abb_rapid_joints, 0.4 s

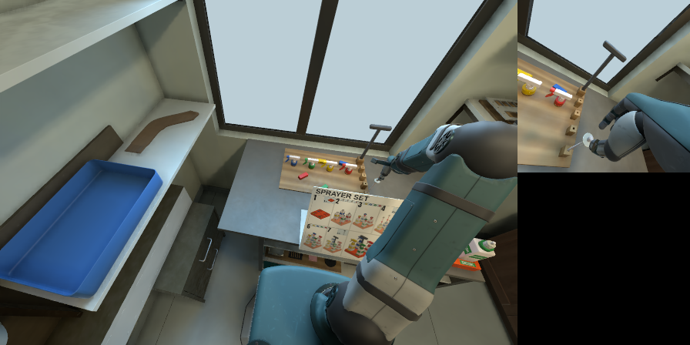R joints 26 36 104 3 0, 606 -244 191, 0 0 -100, 90 -43 0, 13, tips 15 28 124, 16 67 126, 6 44 75. Torso joints 671. Base. Camera 13 187 855, 60 11 -79, 19 -98 0
MoveAbsJ [25.6,35.9,104.4,2.8,-0.1], vmax, fine, tool0;
g_MoveTo 12.6;
Set_thumb [15.2,27.5,124.1];
Set_index [15.6,66.6,125.7];
Set_middle [5.8,43.7,74.5];
Set_torso [670.6];
Set_base [0.0,0.0,0.0];

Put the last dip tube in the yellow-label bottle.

MoveAbsJ [25.4,39.2,104.3,-0.6,0.0], vmax, fine, tool0;
g_MoveTo 12.1;
Set_thumb [15.3,27.5,124.6];
Set_index [15.4,66.5,125.6];
Set_middle [6.2,43.3,74.3];
